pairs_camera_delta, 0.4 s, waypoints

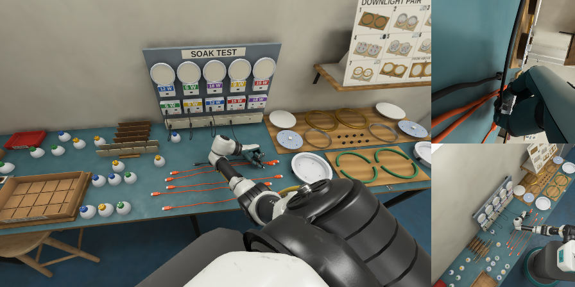R 210 98 826, 63 77 8, 65 -58 49, 0, tips 13 38 124, 21 57 127, 7 43 70, -10 40 61, -21 40 56. Base. Head -36 50. Camera 717, 0 -64 -77

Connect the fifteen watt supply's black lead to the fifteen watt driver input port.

position x=-8 y=-46 z=-18 rotation rx=-1.0 ry=-10.0 rz=-9.5 thumb thumb_x=+6 thumb_y=+10 thumb_z=-3 index index_x=-3 index_y=-11 index_z=-4 middle middle_x=+0 middle_y=+0 middle_z=-5 ring ring_x=+0 ring_y=+0 ring_z=-3 little little_x=+0 little_y=+0 little_z=-3 | base forward=+0 left=+0 turn_left=+0.0
